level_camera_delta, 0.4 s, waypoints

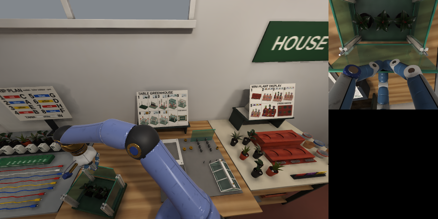R -361 572 290, 3 100 4, -77 0 64, 0, tips 0 -7 146, 6 3 146, -9 5 146. Base. Camera 805, 0 58 81, 100 0 0

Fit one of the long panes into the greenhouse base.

R500505500500500500499t500508496i490495493m511493493 B500500500
